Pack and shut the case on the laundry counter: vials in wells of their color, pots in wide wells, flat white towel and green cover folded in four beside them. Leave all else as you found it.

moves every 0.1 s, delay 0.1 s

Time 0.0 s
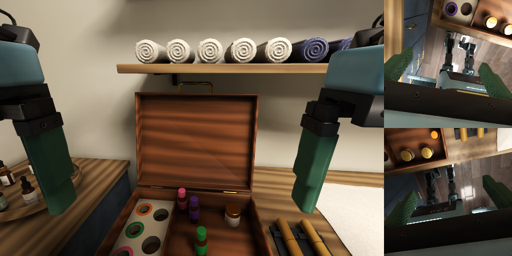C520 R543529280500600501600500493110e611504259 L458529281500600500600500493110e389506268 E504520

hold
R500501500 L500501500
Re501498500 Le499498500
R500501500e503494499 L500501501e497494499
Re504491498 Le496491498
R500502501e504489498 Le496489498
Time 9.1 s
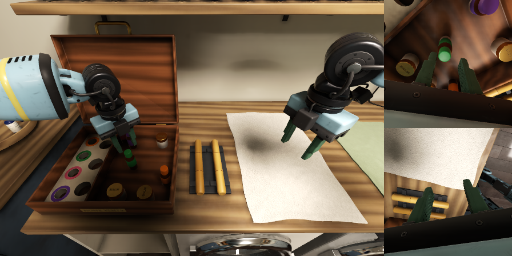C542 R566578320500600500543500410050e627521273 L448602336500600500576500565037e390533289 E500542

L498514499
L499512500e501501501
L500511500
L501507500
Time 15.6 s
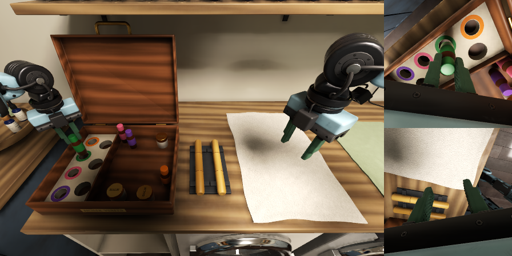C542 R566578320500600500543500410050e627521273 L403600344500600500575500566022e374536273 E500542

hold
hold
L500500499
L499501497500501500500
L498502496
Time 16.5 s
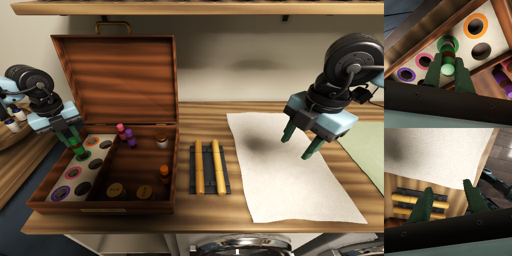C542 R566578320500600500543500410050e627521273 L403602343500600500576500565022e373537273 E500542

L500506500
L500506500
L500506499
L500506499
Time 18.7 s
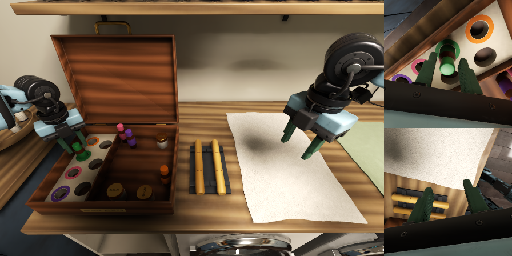C542 R566578320500600500543500410050e627521273 L402608343500600500576500565036e373540273 E500542

L501485500
L502471501
L511470509
L522478518
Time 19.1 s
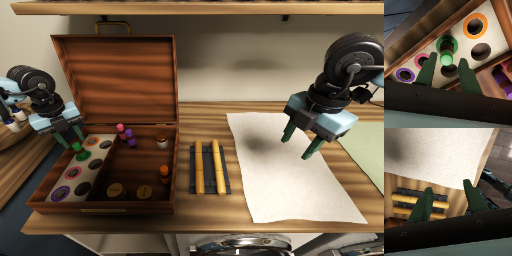C542 R566578320500600500543500410050e628521273 L404599345500600500576500565036e375536275 E500542

L530490526
L534498529
L536503530
L536502530
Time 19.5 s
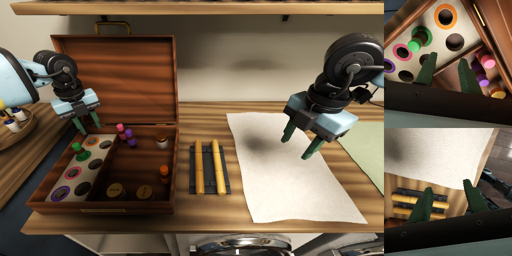C542 R566578320500600500543500410050e627521273 L418597356500600499576501565036e387536287 E500542

L536502530e541500528
L534502529
L523501519
hold
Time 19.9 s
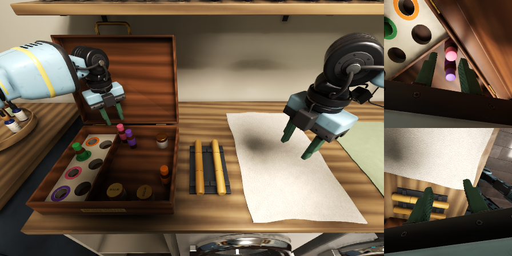C542 R566579320500600500543500410050e627521273 L431597368500600499576501565036e403536297 E500542

L499500500
hold
hold
hold
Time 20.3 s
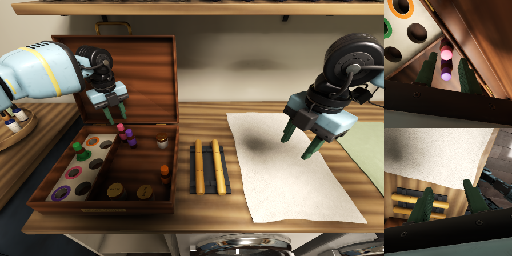C542 R566578320500600500543500410050e627521273 L432597368500600500576500565036e403536297 E500542

L500510501
L500520501
L500521500
L500515500
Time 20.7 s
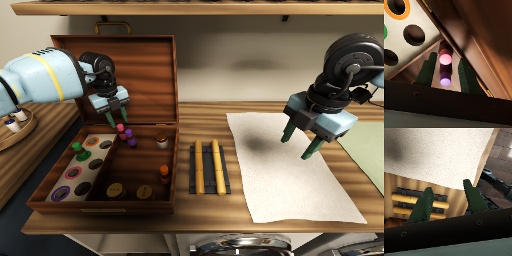C542 R566579320500600500543500410050e627521273 L432604368500600499576500565036e404540298 E500542

L500511500
L500511500
L499510500
hold
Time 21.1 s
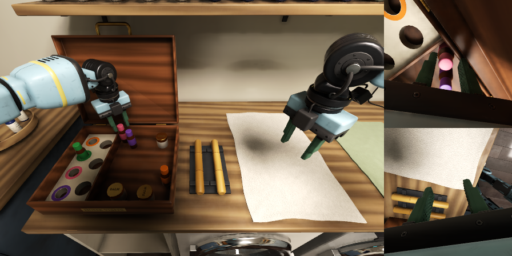C542 R566579320500600500543500410050e627521273 L432608368500600500576500565036e403542298 E500542

L499503502500499500464
hold
hold
hold
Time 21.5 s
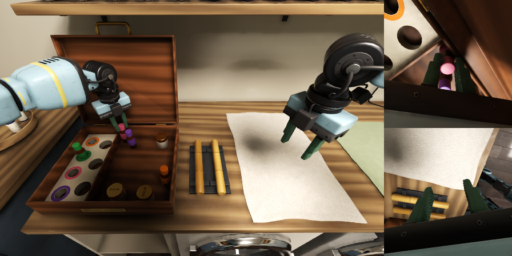C542 R566579320500600500543500410050e627521273 L432608368500600500576500566022e403542298 E500542

L498499501
L498485501
L499468501
L501457501
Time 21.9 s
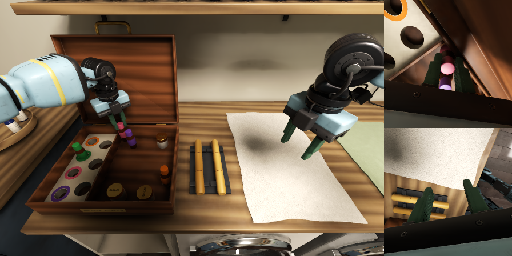C542 R566578320500600500543500410050e628521273 L431599368500600499575500566021e403539297 E500542

L500457500
L498459497
L493463491
L484475477e474483482
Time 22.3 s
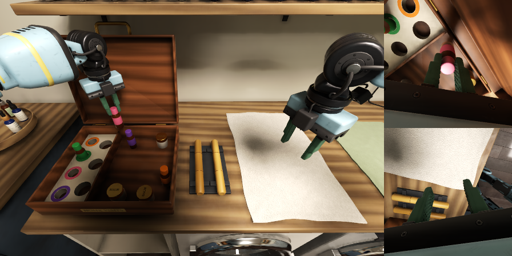C542 R566579320500600500543500410050e627521273 L430584367500600500575500566021e401531295 E500542

L474488463
L468496456
L467499454
L468500455
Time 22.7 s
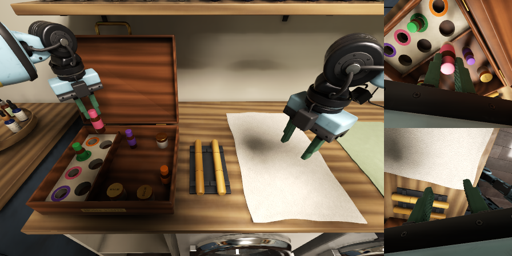C542 R566579320500600500543500410050e628521273 L418581349500600501575499566021e383528281 E500542

L468501454
L468502455
L470506458
L480514472e482509473
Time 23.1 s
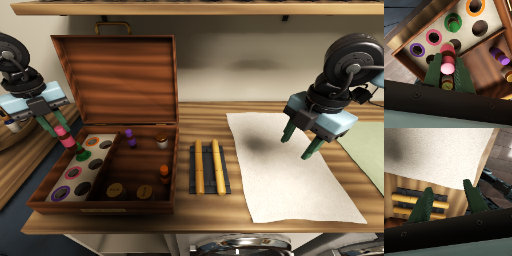C542 R566579320500600500543500410050e627521273 L405582330500600501575499566021e368532263 E500542

L491522487e492507488
L498526497e497508497
L500527500e499509501
L500527500e500507502
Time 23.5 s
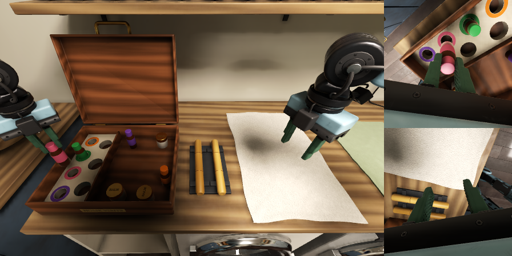C542 R566578320500600500543500410050e627521273 L403592326500600500575500566021e365535259 E500542

L500526499e501506503
L500515500500500500500
hold
hold
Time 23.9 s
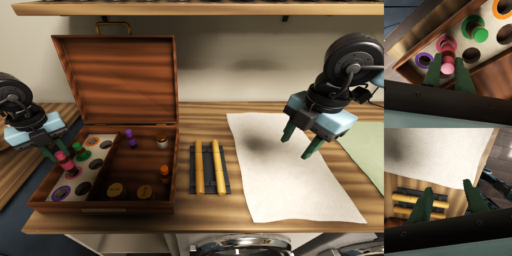C542 R566579320500600500543500410050e627521273 L403600327500600499575500566021e365538260 E500542

hold
hold
L500501498
L500503496501501500500
L500504497
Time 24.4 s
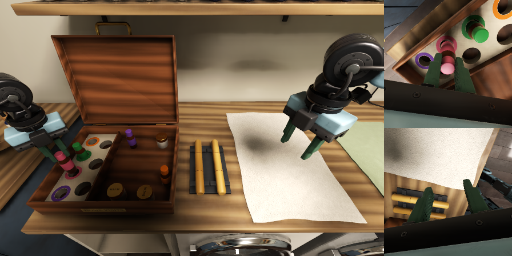C542 R566579320500600500543500410050e627521273 L403600326500600500576500566021e365538260 E500542

L500505499500500500500
L500506500
L500506500
L500505500
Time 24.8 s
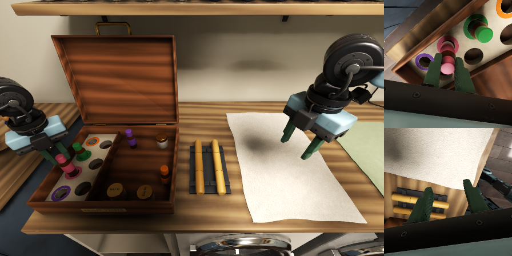C542 R566579320500600500543500410050e627521273 L403602325500600500576500565021e365539260 E500542

L500505500
L500506500
L500506500
L500505500
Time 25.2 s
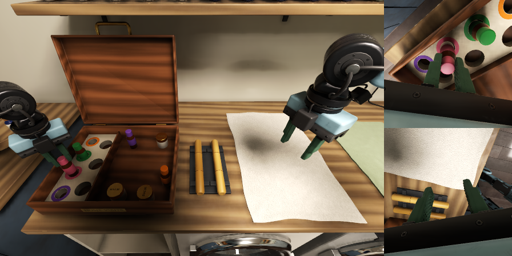C542 R566579320500600500543500410050e627521273 L403605326500600500576500565021e365540260 E500542

L500505500
L501506500
L501506500
L500505500
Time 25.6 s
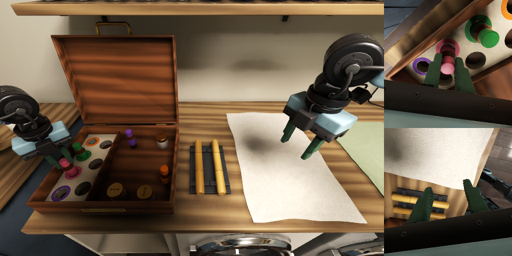C542 R566579320500600500543500410050e627521273 L403607326500600500576500565021e365540260 E500542

L500505500
L500505500
L500500500
hold
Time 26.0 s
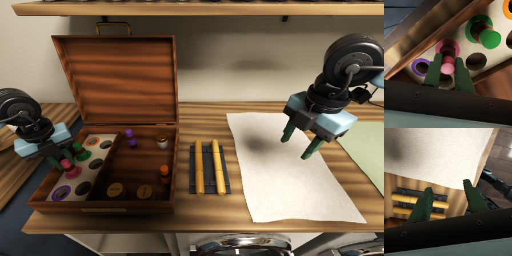C542 R566579320500600500543500410050e627521273 L403608326500600500576500565021e365541261 E500542

hold
hold
hold
hold
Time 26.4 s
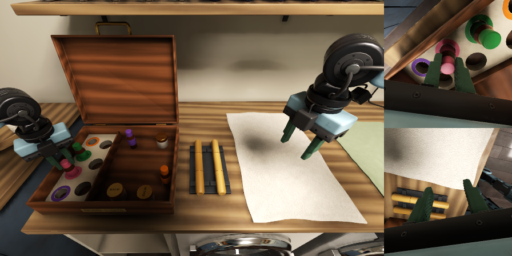C542 R566579320500600500543500410050e627521273 L403608326500600500576500565021e365541260 E500542

L500500500500500500515
hold
hold
hold
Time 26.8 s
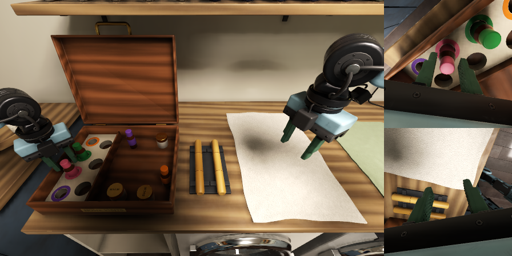C542 R566579320500600500543500410050e627521273 L403608326500600500576500565036e365541260 E500542

L500495500
L501480500
L505469504
L517473515
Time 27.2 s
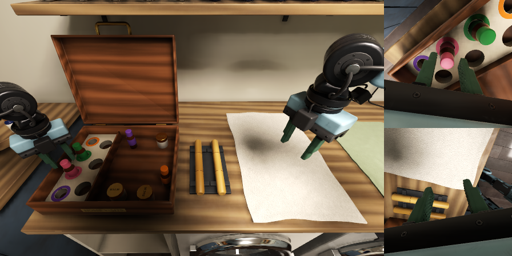C542 R566579320500600500543500410050e627521273 L404601326500600500576500565036e365539260 E500542

L529484525
L536494531
L538500532e529492537
L538502532
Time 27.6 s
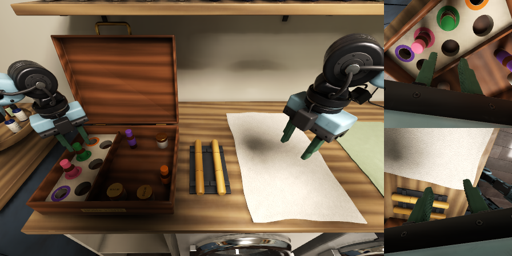C542 R566579320500600500543500410050e627521273 L418597338500600500576500565036e375535275 E500542

L538501532
L539502532
L538502533
L538501533
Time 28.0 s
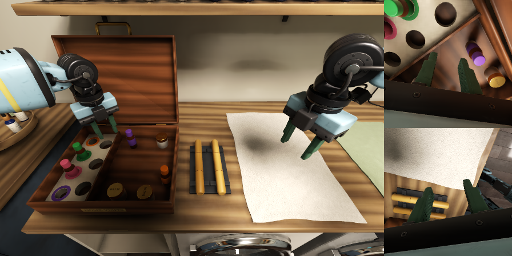C542 R566579320500600500543500410050e627521273 L434597353500600500576500565036e391535290 E500542

L534501528
L519501515
hold
L498500500
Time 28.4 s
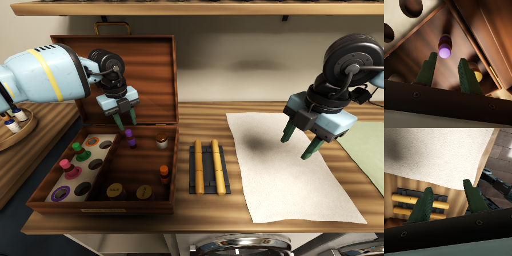C542 R566579320500600500543500410050e627521273 L443598361500600500576500565036e402536296 E500542

hold
L499503500
L497512501
L495519501
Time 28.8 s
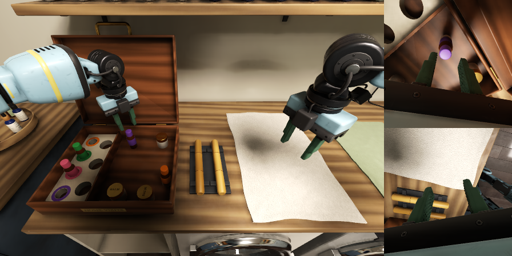C542 R566579320500600500543500410050e627521273 L442600361500600500576500565036e401537296 E500542

L496518501
L498514500e500503500
L500512500
L501509500
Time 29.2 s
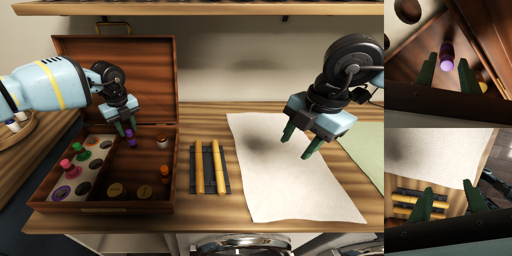C542 R566579320500600500543500410050e627521273 L441607361500600500576500565036e401539297 E500542

L500506500
L500502500500499500500
L500500500500499500464
hold
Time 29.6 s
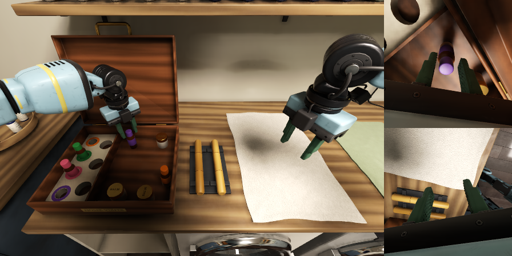C542 R566579320500600500543500410050e627521273 L441608361500600500575500566030e401540297 E500542

hold
hold
hold
L500488500
L500471500
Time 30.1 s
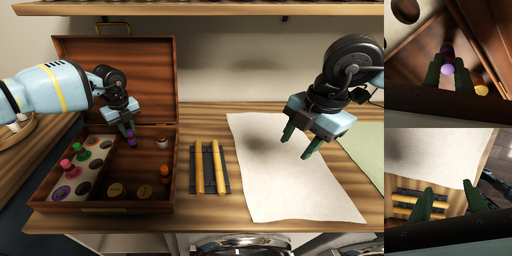C542 R566579320500600500543500410050e627521273 L441608361500600500575500566022e401540297 E500542

L500459500
L500458499
L498459497
L494461493
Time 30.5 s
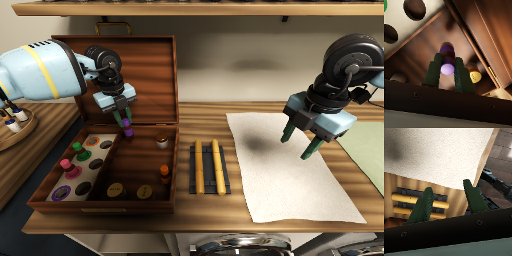C542 R566579320500600500543500410050e627521273 L441591361500600500575500566022e401532295 E500542

L485472481
L474486466e464490475
L467496457e456495467
L465499455e456500463
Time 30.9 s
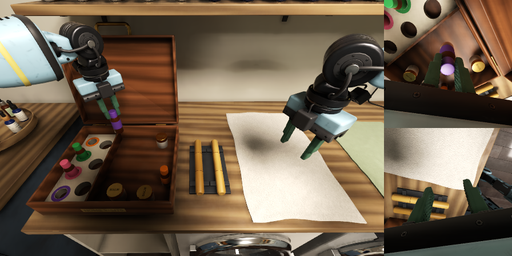C542 R566579320500600500543500410050e627521273 L433581350500600501575500566022e387527285 E500542

L466500455
L466501455
L466500455
L466500455
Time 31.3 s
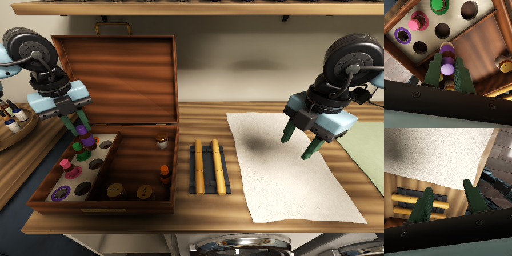C542 R566579320500600500543500410050e627521273 L417581328500600501575499566022e370530267 E500542

L465502455
L466504456
L475511467
L487520483
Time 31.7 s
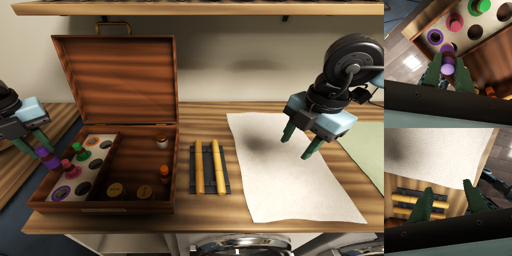C542 R566579320500600500543500410050e627521273 L405582312500600501575499566022e360537248 E500542

L495526495
L499528499
L500528500e500503500
L500527500
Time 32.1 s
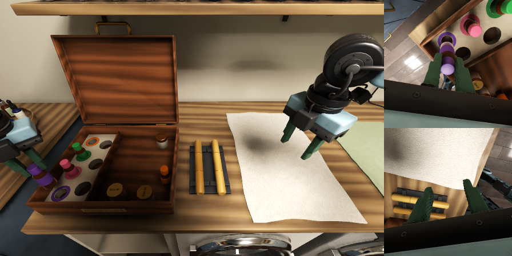C542 R566579320500600500543500410050e627521273 L403593309500600500575500566022e359540246 E500542

L500518500
L500508500
hold
hold
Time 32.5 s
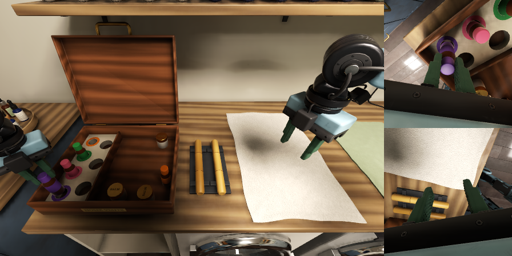C542 R566579320500600500543500410050e627521273 L403600309500600500575500566022e359541246 E500542

L500500500
L500502499
L501503499500501501500
L501504499
L500505499
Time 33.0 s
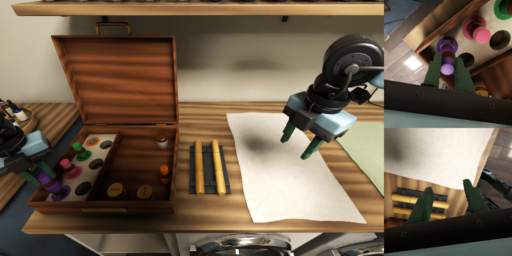C542 R566579320500600500543500410050e627521273 L403601309499600500576500565022e359542246 E500542

L500506500
L500506500
L500506500
L500506500
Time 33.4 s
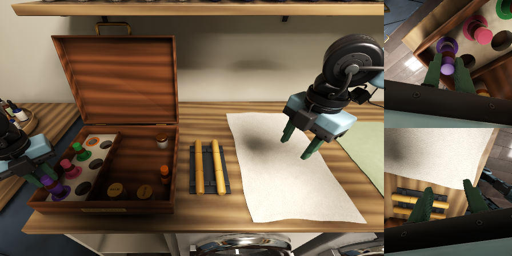C542 R566579320500600500543500410050e627521273 L403603309499600500576500565022e359542246 E500542

L500505500
L500505500
L500505500
L500506500
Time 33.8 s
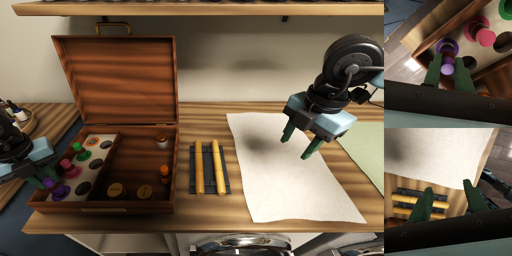C542 R566579320500600500543500410050e627521273 L403606309499600500576500565022e359543247 E500542

L500506500
L500505500
L500505500
L500506500
